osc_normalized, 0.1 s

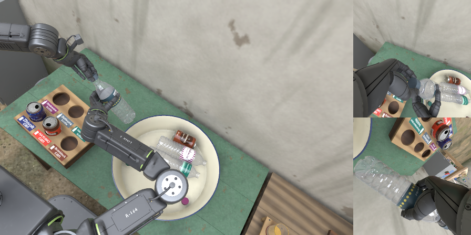R 526 28 323, 100 4 -8, -8 77 -63, 44, tips 13 10 104, 17 67 105, 3 67 105, -10 67 102, -23 66 91. L 509 90 403, 4 -71 -70, -66 -54 52, 22, tips 9 -21 104, 18 -55 106, 4 -58 105, -10 -50 102, -23 -52 92. Base. Camera 141 -340 1119, 50 14 -86, 54 -82 18

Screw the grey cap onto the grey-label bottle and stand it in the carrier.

[0.000, 0.000, 0.000, 0.000, 0.000, 0.000, 0.27, 0.000, 0.000, 0.000, 0.000, 0.000, 0.000, 0.000, 0.000, 0.000, 0.000, 0.000, 0.000, 0.000, 0.000, 0.000, -0.007, -0.013, 0.005, 0.012, -0.002, -0.009, 0.81, 0.000, 0.000, 0.000, 0.000, 0.000, 0.000, 0.000, 0.000, 0.000, 0.000, 0.000, 0.000, 0.000, 0.000, 0.000, 0.000, 0.000, 0.000]
